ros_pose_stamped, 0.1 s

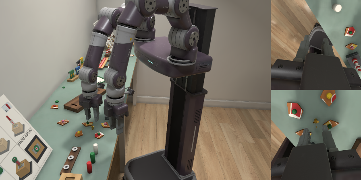R 461 85 64, -1 0 -100, 75 -66 0, 32. L 413 284 123, 1 0 -100, 28 -96 0, 32. Base. Camera 655 983 678, -37 -81 -46, -91 42 1
right_pose: {position: {x: 0.4613, y: 0.0847, z: 0.0640}, orientation: {x: 0.911, y: 0.412, z: -0.006, w: 0.000}}
right_gripper: {position: 0.0324}
left_pose: {position: {x: 0.4126, y: 0.2838, z: 0.1228}, orientation: {x: -0.990, y: -0.141, z: -0.004, w: 0.001}}
left_gripper: {position: 0.0325}
base: {forward: 0.0000, left: 0.0000, turn_left: 0.000}

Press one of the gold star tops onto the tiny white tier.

right_pose: {position: {x: 0.4653, y: 0.0875, z: 0.0570}, orientation: {x: 0.911, y: 0.412, z: -0.001, w: -0.001}}
left_pose: {position: {x: 0.4125, y: 0.2837, z: 0.1228}, orientation: {x: -0.990, y: -0.141, z: -0.004, w: 0.001}}
base: {forward: 0.0001, left: 0.0000, turn_left: 0.000}
